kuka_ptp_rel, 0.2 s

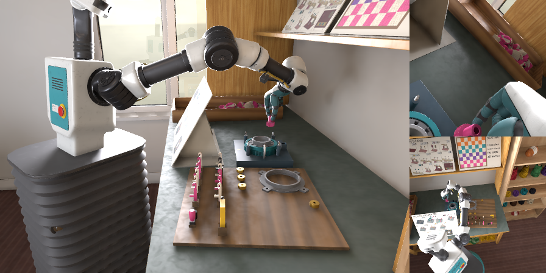R joints -41 131 63 7 64 78, 557 -429 145, 1 0 -100, 52 86 1, 4, tips 15 35 124, 15 61 125, 7 45 63, -10 43 55, -22 42 51. Torso joints 237. Base. Camera -451 -995 477, 69 63 -34, 67 -74 -2

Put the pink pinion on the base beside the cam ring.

PTP_REL {A1 -0.87, A2 0.07, A3 -1.96, A4 -2.28, A5 8.77, A6 -9.88}
GRIP(0.0)
